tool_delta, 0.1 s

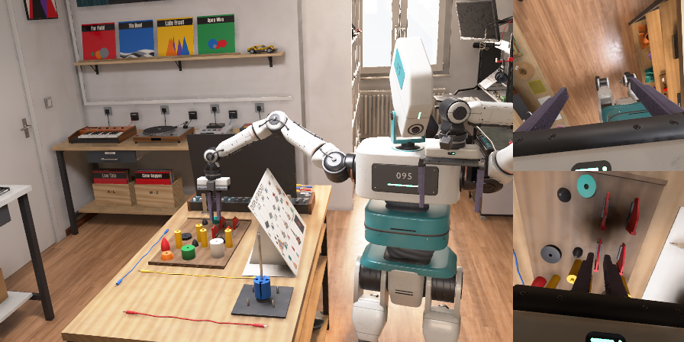R -224 802 1894, -3 99 -14, 97 0 -23, 20. L 486 537 1255, 0 100 0, -92 0 39, 128. Base. Camera 890, -2 31 95, 100 7 0

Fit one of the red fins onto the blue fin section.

R499500510500500500500 L500500500 B500500500
